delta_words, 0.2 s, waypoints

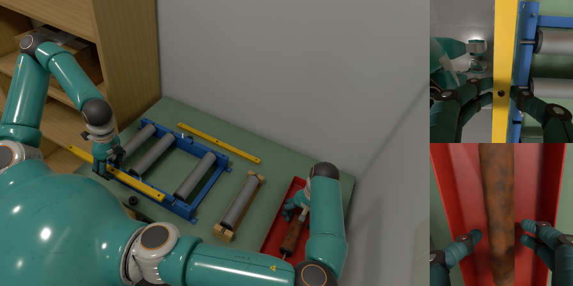R 337 812 476, 1 100 1, -87 0 49, 52, tips 0 -35 145, 12 34 147, -12 34 146. L -255 739 579, 0 100 1, 48 -1 88, 16, tips 0 17 144, 12 -16 146, -12 -16 146. Base. Camera 861, 6 71 70, 100 -9 0

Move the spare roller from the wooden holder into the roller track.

R left 10 up 36 away 3 tipaway 0 open 6t500496500i500504500m500504500 L right 0 tipaway 0 close 15t500475487i500520491m500521490 B500500500
